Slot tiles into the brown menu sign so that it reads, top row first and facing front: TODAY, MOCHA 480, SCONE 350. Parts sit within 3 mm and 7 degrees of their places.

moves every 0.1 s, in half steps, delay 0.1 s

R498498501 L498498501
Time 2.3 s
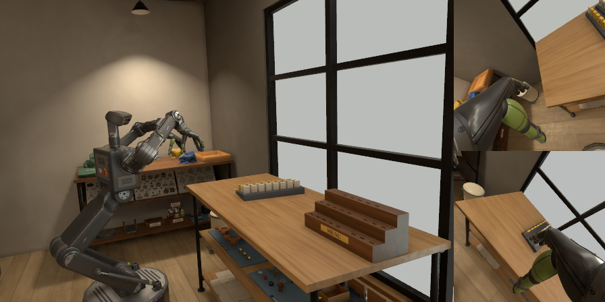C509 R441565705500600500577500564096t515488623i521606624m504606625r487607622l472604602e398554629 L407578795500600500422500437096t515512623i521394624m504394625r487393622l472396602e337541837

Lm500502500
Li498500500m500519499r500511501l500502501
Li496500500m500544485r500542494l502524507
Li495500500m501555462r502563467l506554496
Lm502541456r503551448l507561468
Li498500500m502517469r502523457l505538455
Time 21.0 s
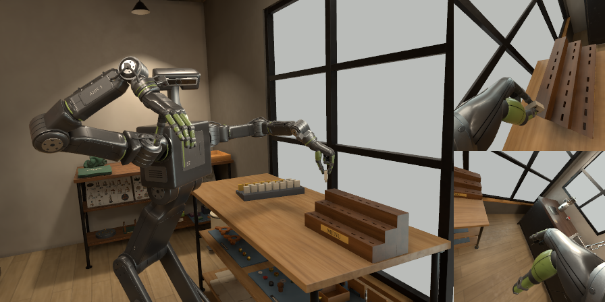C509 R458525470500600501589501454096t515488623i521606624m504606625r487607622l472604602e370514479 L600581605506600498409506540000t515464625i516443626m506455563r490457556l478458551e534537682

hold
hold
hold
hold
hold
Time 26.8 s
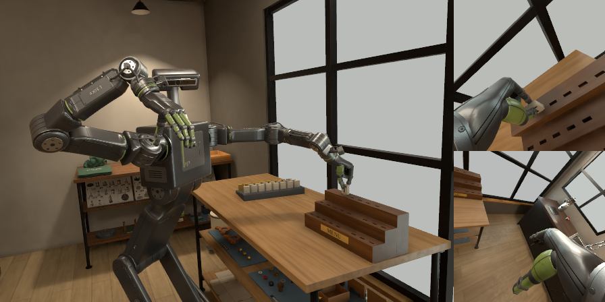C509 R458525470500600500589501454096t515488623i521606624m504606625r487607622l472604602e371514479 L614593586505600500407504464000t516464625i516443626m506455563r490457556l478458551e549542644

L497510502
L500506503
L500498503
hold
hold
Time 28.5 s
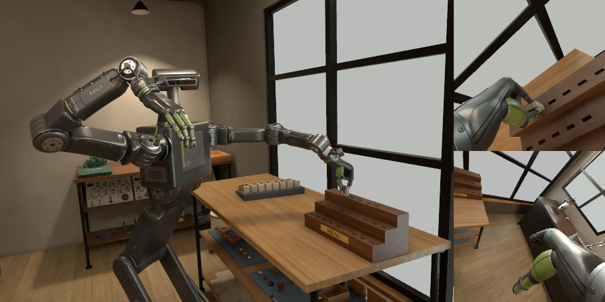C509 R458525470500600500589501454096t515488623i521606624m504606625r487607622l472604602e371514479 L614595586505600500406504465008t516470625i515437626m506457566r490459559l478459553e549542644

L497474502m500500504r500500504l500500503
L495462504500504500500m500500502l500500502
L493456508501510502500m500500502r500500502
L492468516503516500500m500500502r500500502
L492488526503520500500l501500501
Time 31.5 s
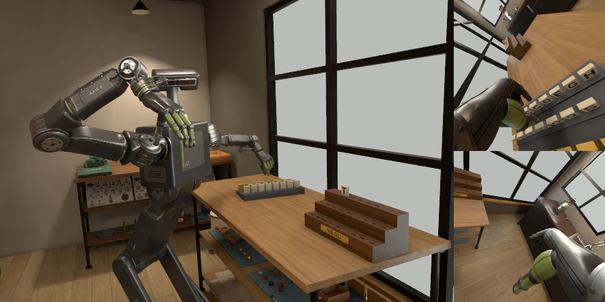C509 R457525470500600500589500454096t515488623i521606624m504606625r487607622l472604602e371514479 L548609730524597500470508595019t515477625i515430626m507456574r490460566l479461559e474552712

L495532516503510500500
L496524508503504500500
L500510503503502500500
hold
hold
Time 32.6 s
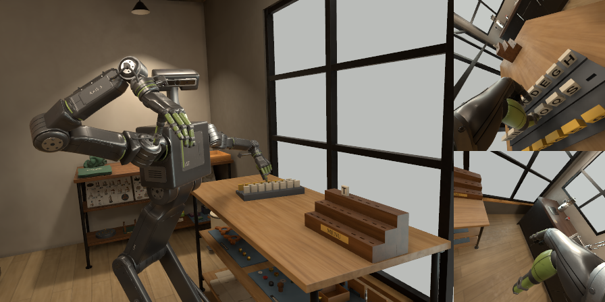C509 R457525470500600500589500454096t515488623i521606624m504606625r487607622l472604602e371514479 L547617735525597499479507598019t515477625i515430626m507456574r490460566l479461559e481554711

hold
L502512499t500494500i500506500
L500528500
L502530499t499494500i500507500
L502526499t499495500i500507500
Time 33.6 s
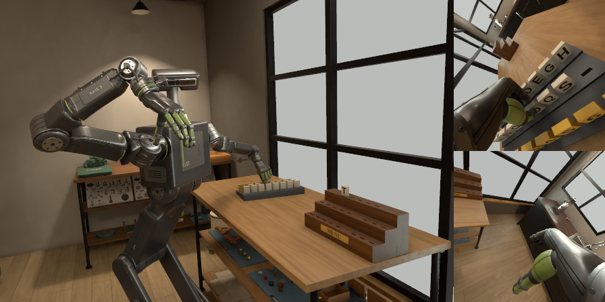C509 R457525470500600500589500454096t515488623i521606624m504606625r487607622l472604602e371514479 L547625735525597499479507598002t515467625i516443627m507456574r490460566l479461559e484558710

Lt501488496i502512495m500500497r500500497l500500498
Lt502483494i503514493
Lm500500497r500500497l501500497
L500496497i502515494m500500497r500500497
L500482497502498499500t501485495m500500497l501499498
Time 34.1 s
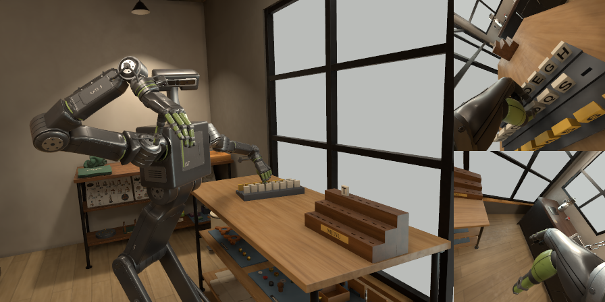C509 R457525470500600500589500454096t515488623i521606624m504606625r487607622l472604602e371514479 L547625735525597499479507598000t515465624i517443626m507456571r490460563l479461557e484558710

L500464497m500500497r500500497l500500498
L501442494500494500500
L505428486500488500500t502486496m500500497r500499497l500500498
L509434478501482502500
L514446469500480500500m500500497r500499498l500499498
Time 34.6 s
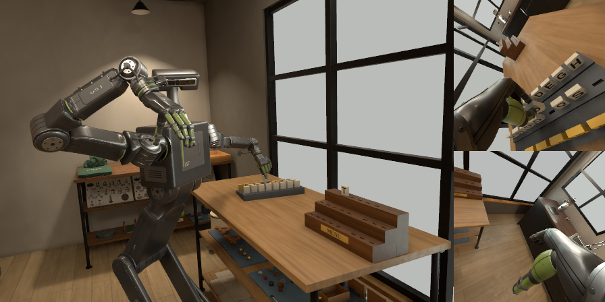C509 R457525470500600500589500454096t515488623i521606624m504606625r487607622l472604602e371514479 L547612733526597502472506596000t515465624i516444626m507456567r490460559l479460553e476553712

L519452456500478500500
L525456444500476500500t502485495m500499497r500499498e460478503
L533458428500474500500l500499499
L541460412499472498500
L548462394499472498500r500499499l500499499
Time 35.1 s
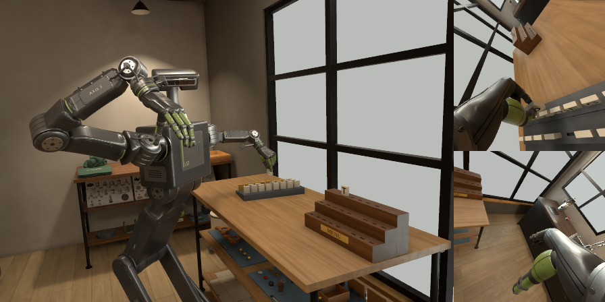C509 R457525470500600500589500454096t515488623i521606624m504606625r487607622l472604602e371514479 L554599718524597508451505587001t515465624i516444626m507455563r490458556l478459552e465547713

L554464382498470501500
L560466373498468501500
L560468367499468498500
L560472370499470498500e563460500
L556478375500472500500e584476495
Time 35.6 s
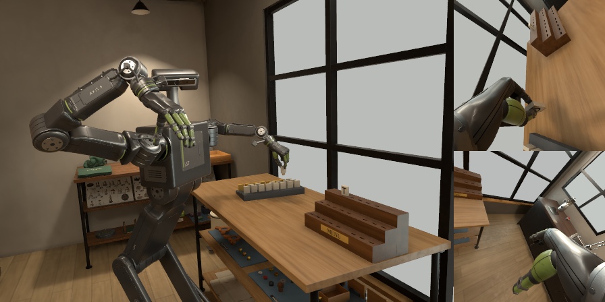C509 R457525470500600500589500454096t515488623i521606624m504606625r487607622l472604602e371514479 L569590685521597514428506569001t515465624i516444626m507455563r490458556l478458551e469536714

L559480376500472500500e600496490
L561480372499470498500e619518478
L565478366499466498500
L567480360499464498500
L571480354500464497500
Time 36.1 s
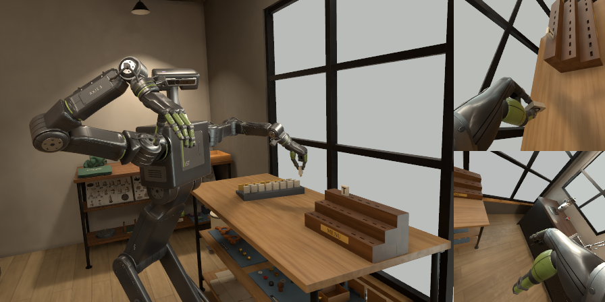C509 R457525470500600500589500454096t515488623i521606624m504606625r487607622l472604602e371514479 L585585649516597519412506546001t515465624i516444626m507455563r490458556l478458551e499536708

L571482352502464499500
L568484354502464499500
L564486359502464499500
L560488367502466499500
L556490381500468497500e569494348
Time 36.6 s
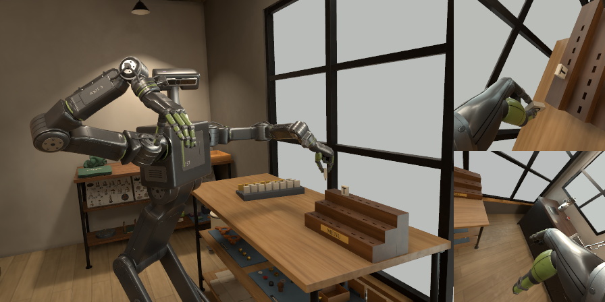C509 R458525470500600500589501454096t515488623i521606624m504606625r487607622l472604602e371514479 L604581609510597523401506514001t515465624i516444626m507455563r490458556l478458551e539542675

L549492396499468498500
L542494413499470498500
L536496428500472497500
L531500444502472499500
L523502460500474500500
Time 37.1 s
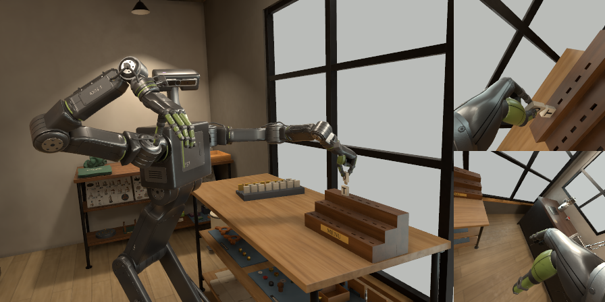C509 R458525469500600500589501454096t515488623i521606624m504606625r487607622l472604602e371515479 L615580582503597525401507486001t515465624i516444626m507455563r490458556l478458551e550541637

L515504474499476498500
L511510484500480497500
L507532492500482497500
L503548498500486500500
L503544500500492500500
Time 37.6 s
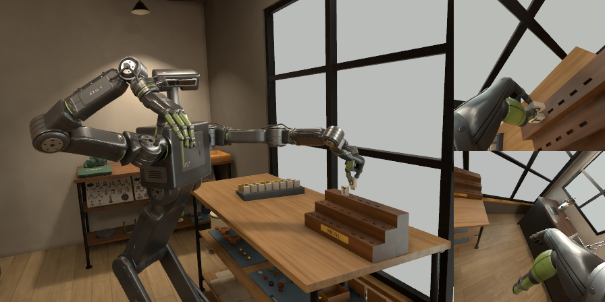C509 R458525469500600500589500454096t515488623i521606624m504606625r487607622l472604602e371515479 L618586575498597525406507466001t515465624i516444626m507455563r490458556l478458551e548542617

L501528502499496498500
L499512506
L498502504500500500500
hold
hold
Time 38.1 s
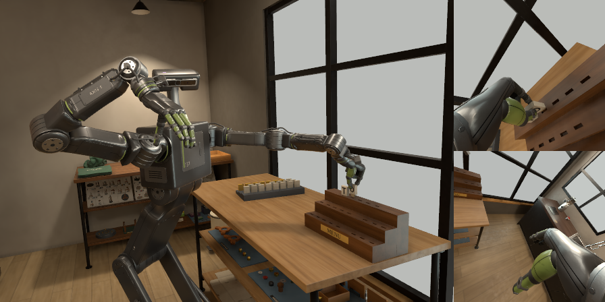C509 R458525470500600500589501454096t515488623i521606624m504606625r487607622l472604602e371515479 L619591575498597525407507463001t515465624i516444626m507455563r490458556l478458551e547545614

Lt503485495r499499500
hold
L498498507
hold
L498498507
hold
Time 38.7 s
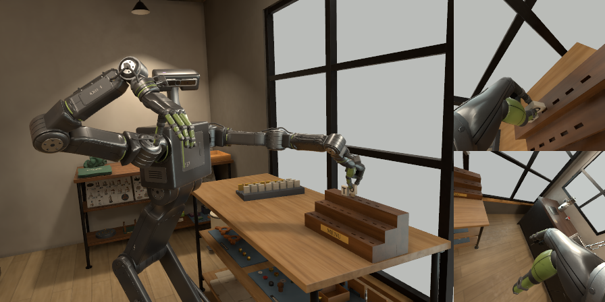C509 R458525469500600501589501454096t515488623i521606624m504606625r487607622l472604602e371515479 L619591575498597525407508463001t515465624i516444626m507455563r490457556l478458551e548545615

hold
hold
L500498503498498501500
L499500506496492505500
L499502506496492505500
L498506504497496502500
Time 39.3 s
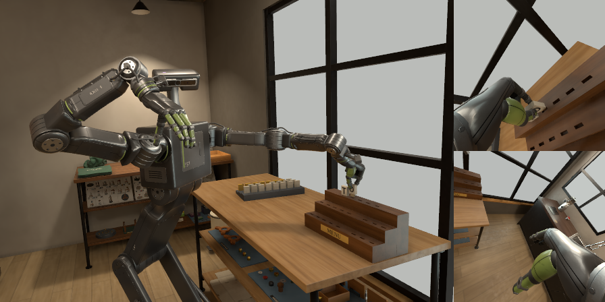C509 R458525469500600500589501454096t515488623i521606624m504606625r487607622l472604602e371515479 L618591576495597524408505461001t515465624i516444626m507455563r490457556l478458551e547545614

L497508502
L498510504
L500510503
L500508503
L498508501
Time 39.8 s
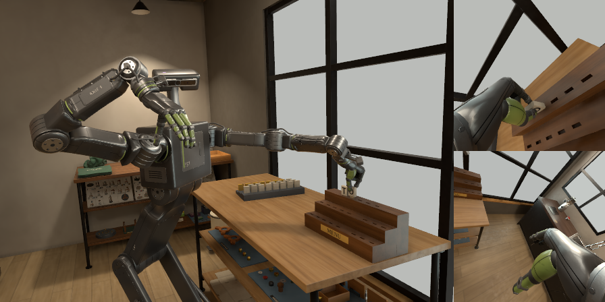C509 R458525470500600501589501454096t515488623i521606624m504606625r487607622l472604602e371515479 L618594576494597523409504459001t515465624i516444626m507455563r490457556l478458551e547546613

L500506503
hold
hold
Lt502487496i502513496
L498498504500502500500t501495499i501505499
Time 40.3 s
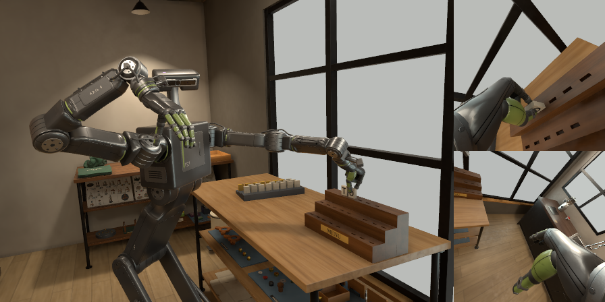C509 R458525469500600501589501454096t515488623i521606624m504606625r487607622l472604602e371515479 L618595576494597523409504459001t515465624i516444626m507455563r490457556l478458551e547547613

Lt500501500i500499500
Lt500503500i500498499
Lt500504499i499496499
Lt500503500
Li499496500m500500501r500501501l500500501
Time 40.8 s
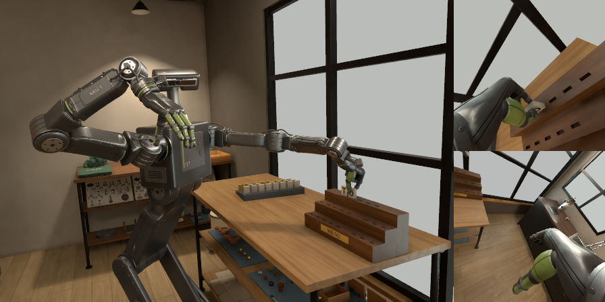C509 R458525469500600501589501454096t515488623i521606624m504606625r487607622l472604602e371515479 L618595576494597523408504460005t515468624i516441625m507455563r490457556l478458551e547547613

Lt500505500i499492500m500501505r500502503l501502504
L498488501500498500500t500507500i499491500m500501504r501503504l500501503
L497474502t500506500i500493500m500501507r500501506l501502505
L495460504500504500500m499500504l500500503
L494456509497512500500m499499504r500500503l500500503e511476534
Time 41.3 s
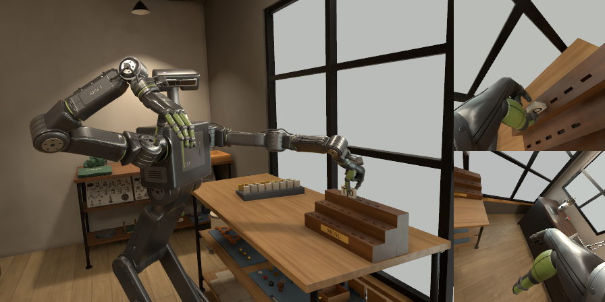C509 R458525469500600501589501454096t515488623i521606624m504606625r487607622l472604602e371515479 L618593576494597523409504459017t515476624i515431625m507456568r490460560l478460555e547546613

L492468519497520500500m500500502r500500502l500500502
L487488532497524500500m500500502r500500502
L479500546494528499500m500500502r500500502l501500501
L473500560494532499500m500500502r500500502l501500501
L460502580496534501500
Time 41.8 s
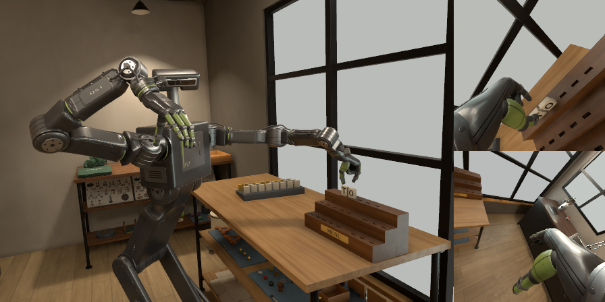C509 R458525469500600501589501454096t515488623i521606624m504606625r487607622l472604602e371515479 L615587582499598521403504477019t515477624i515429625m506456572r490459565l478460558e550544632

L450504597496536501500
L442506619493538500500m500500501l500501501
L435508634493542500500e421492674
L429510646494544502500e391478674
L425512654492544503500
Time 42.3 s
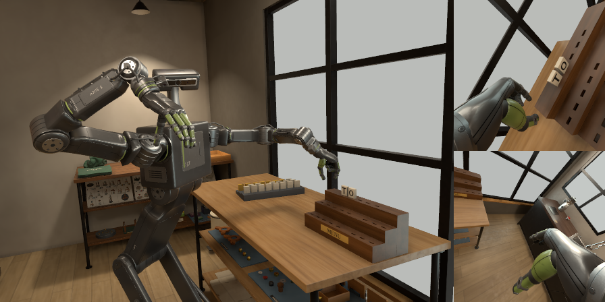C509 R458525470500600501589501454096t515488623i521606624m504606625r487607622l472604602e371515479 L602588610508598516401506513019t515477624i515429625m506456574r490460566l479461560e539545675

L423514658492544503500
L425514654492544503500
L434512635494538505500e360456570
L446510615494532502500e388468541
L452512606494530502500e409478526
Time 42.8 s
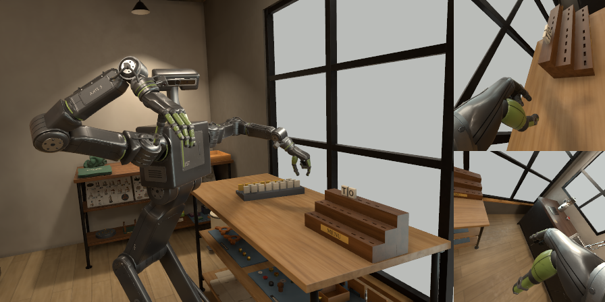C509 R457525470500600500589500454096t515488623i521606624m504606625r487607622l472604602e371515479 L582592650510599507414505551019t515477624i515429625m506456574r490460566l478461560e500534708

L453514608497530502500e423492518
L453514608497530502500e432510513
L450518610495532504500
L443522620495536504500
L439526628497538502500
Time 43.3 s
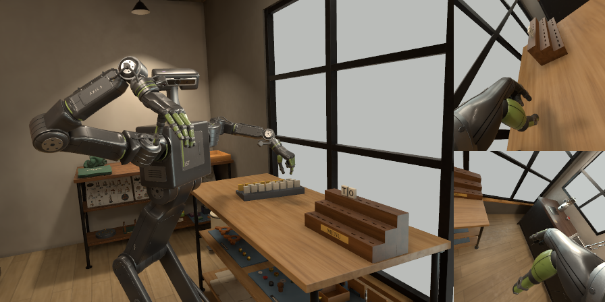C509 R457525470500600500589500454096t515488623i521606624m504606625r487607622l472604602e371515479 L569597681509600500432506573019t515477624i515429625m506456574r490460566l478461560e478534713

L443528620498538504500
L450530607498538504500
L462534586499536506500
L470536567499530506500
L480536547501526504500
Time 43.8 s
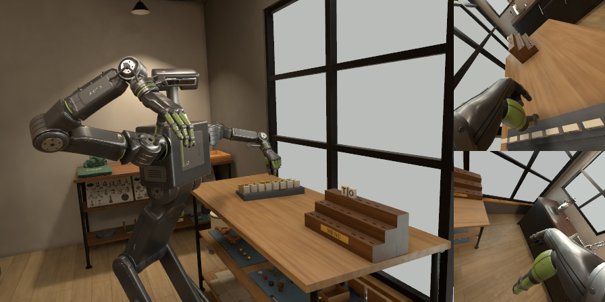C509 R457525470500600500589500454096t515488623i521606624m504606625r487607622l472604602e371515479 L554605712505600494461508592019t515477624i515429625m506456574r490460566l478461560e478541713

L487536532501522504500
L492532519502514503500
L494526512501508502500
L496514505
hold
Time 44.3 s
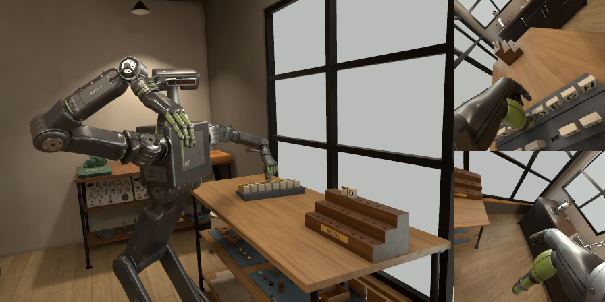C509 R458525470500600500589500454096t515488623i521606624m504606625r487607622l472604602e371515479 L550615721502600493476507597019t515477624i515429625m506456574r490460566l478461560e489544711

hold
hold
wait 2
L502500493
hold
hold
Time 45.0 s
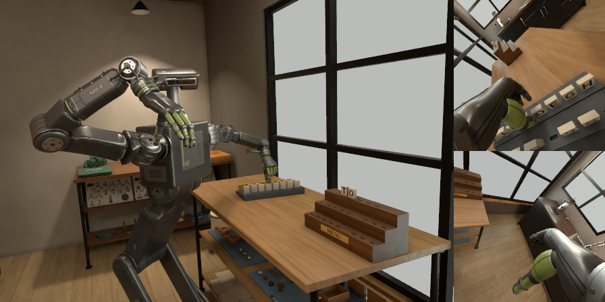C509 R457525470500600500589500454096t515488623i521606624m504606625r487607622l472604602e371514479 L550616720501600493477507597019t515477624i515429625m506456574r490460566l478461560e489544711

hold
L503512498502500499500t501495500i500504500
L502526496
L502530496502500499500t500495500i500505500
L502526499t500496500i500505500
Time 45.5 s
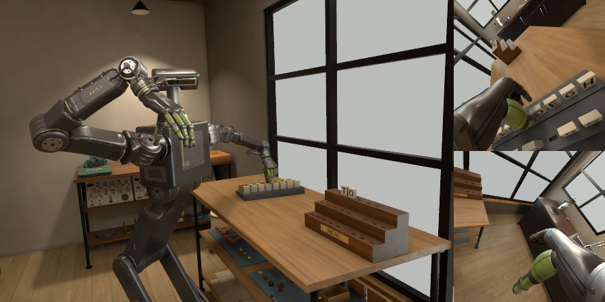C509 R457525470500600500589500454096t515488623i521606624m504606625r487607622l472604602e371515479 L550619720502600493477507597014t515474624i515432625m506456574r490460566l478461560e490545711

L502516499t500496500i500505500
Lt500496500i500505500
L500500497t499496500i500505500
Lt500496500i501505500
Lt500495500i501505500
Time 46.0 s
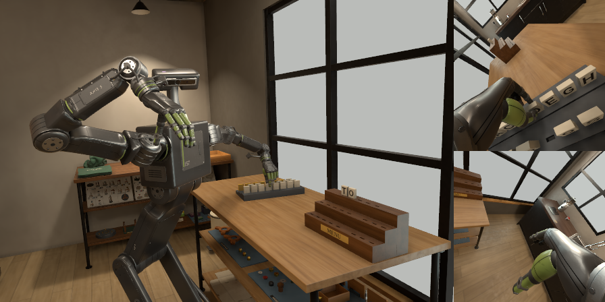C509 R457525470500600500589500454096t515488623i521606624m504606625r487607622l472604602e371515479 L550623720502600494477507597005t515468624i515439626m506456574r490460566l478461560e492546710

Lt500495500i500505500
Lt500496499i500504499
Lt501491497i502509496m500500498r500500498l501499498
L499496498t502486495i503514494m500500497r500500497
L500482500m500500497l501500497
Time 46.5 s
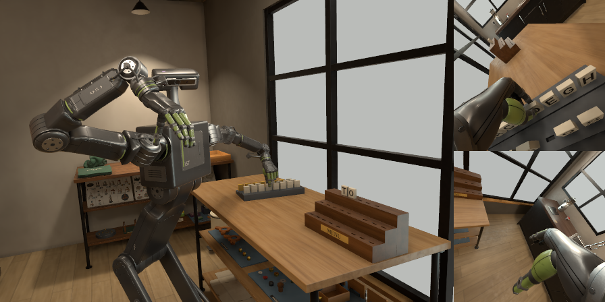C509 R457525470500600500589500454096t515488623i521606624m504606625r487607622l472604602e371515479 L550623720502600494477506597001t515465625i516442626m506456574r490460566l479461559e492546710

L500466497501500502500t501485495i502514495m500500497r500500497l501500497
L503444490501494502500m500500497r500500497
L505428486500486500500m500500497r500500497l500500498
L509430478500480500500t502486495m500500497r500500497l500500498
L515440466500478500500
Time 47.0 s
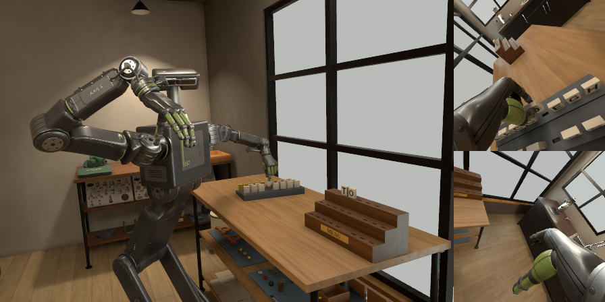C509 R458525470500600500589500454096t515488623i521606624m504606625r487607622l472604602e371514479 L551612719502600495472506596000t515464624i517443625m506456569r490460561l479461555e485543712

L524446452500476500500m500500497r500499497l500499498
L530450437498474501500
L537452420498472501500m500500497r500499498l500499498
L545456404500470500500
L555458386500468500500
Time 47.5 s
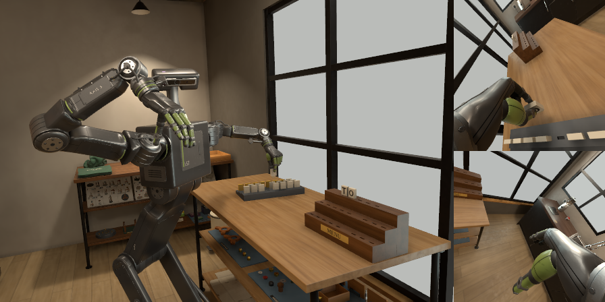C509 R457525470500600500589500454096t515488623i521606624m504606625r487607622l472604602e371514479 L558597704503600495450506586000t515464624i517443625m507456565r490459557l479460552e476538713

L562462373500466500500t503486495m500499499r499499499l500499499
L567466362500466500500
L568468357499466498500
L568472357499464498500e578494484
L567476360500464500500e595514476
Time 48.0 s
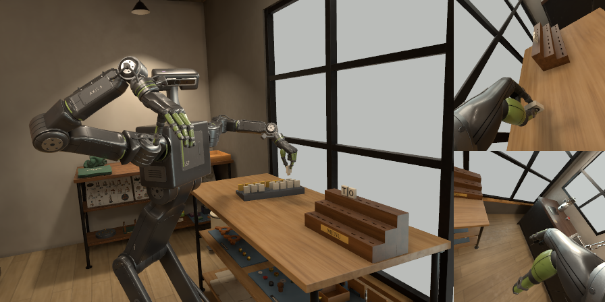C509 R457525470500600500589500454096t515488623i521606624m504606625r487607622l472604602e371514479 L574587669504600497426505567000t515464624i517443625m507455563r490458556l478458551e485531712

L569478356500464500500
L573478350499462498500
L574482349499460498500e644550415
L576482348502460499500e642542389
L574484349502462499500e630532367
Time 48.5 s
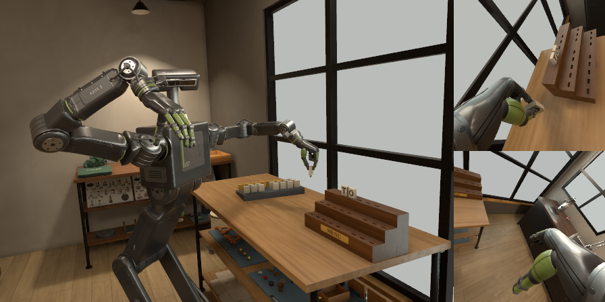C509 R458525470500600500589500454096t515488623i521606624m504606625r487607622l472604602e371515479 L593582629505600497408506538000t515464624i517443625m507455563r490458556l478458551e519541698

L570488353502462499500e615524346
L564492362502462499500e591510342
L560494373502462499500
L551496392503464498500
L544498409503466498500
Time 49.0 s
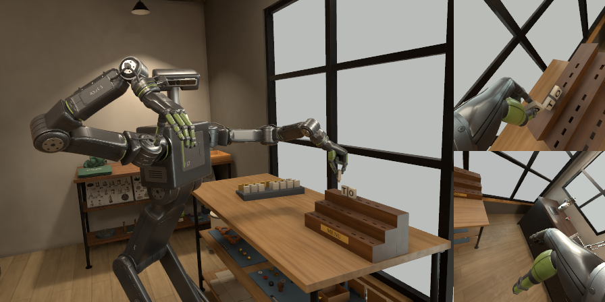C509 R458525470500600500589501454096t515488623i521606624m504606625r487607622l472604602e371515479 L612579589506600499400506503000t515464624i517443625m507455563r490458556l478458551e547546657

L536502428500468497500
L528504444500470497500
L522508463502472499500
L515510476502474499500
L509526486502478499500
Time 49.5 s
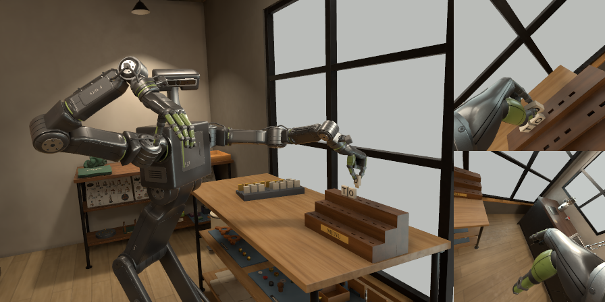C509 R458525469500600500589501454096t515488623i521606624m504606625r487607622l472604602e371515479 L621580568506600501403506475000t515464624i517443625m507455563r490458556l478458551e549544625

L505544494502482499500
L503548500500486500500
L500536503t504486496r500499499
L498520504
hold
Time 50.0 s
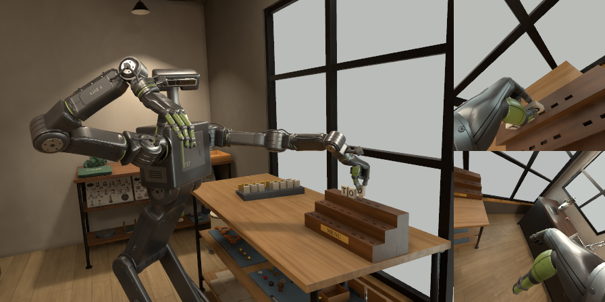C509 R458525469500600500589501454096t515488623i521606624m504606625r487607622l472604602e371515479 L622591566506600502408506461000t516464624i517443625m507455563r490458556l478458551e547547615

hold
hold
hold
hold
L499498506
L498498507t501486495
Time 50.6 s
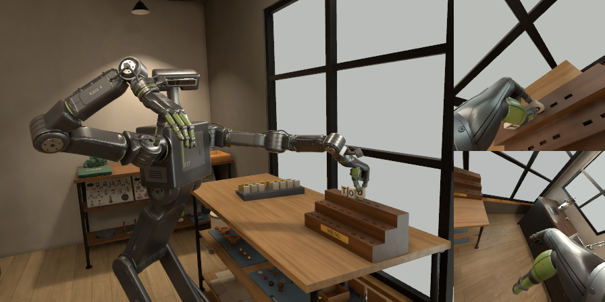C509 R458525469500600501589501454096t515488623i521606624m504606625r487607622l472604602e371515479 L622591566506600503408507461001t517465625i517443625m507455563r490457556l478458551e547548615

hold
L498498504
L498498504500498500500
hold
L497498502500502500500
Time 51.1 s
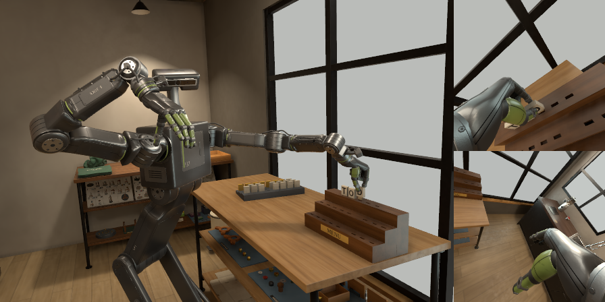C509 R458525469500600500589501454096t515488623i521606624m504606625r487607622l472604602e371515479 L622591567506600503408507460001t517464624i517443625m507455563r490457556l478458551e548548616

L495500504500506500500
L496504505500508500500
L498506504
L498508504
L498508501
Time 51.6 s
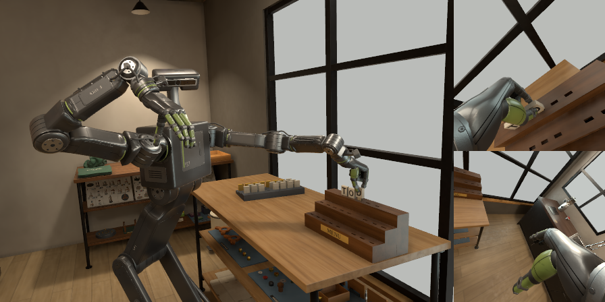C509 R458525470500600500589501454096t515488623i521606624m504606625r487607622l472604602e371515479 L622593567506600503407507464001t517464624i517443625m507455563r490457556l478458551e548549618

L500508503e500498497
L500510503
L498506504
hold
L500500503
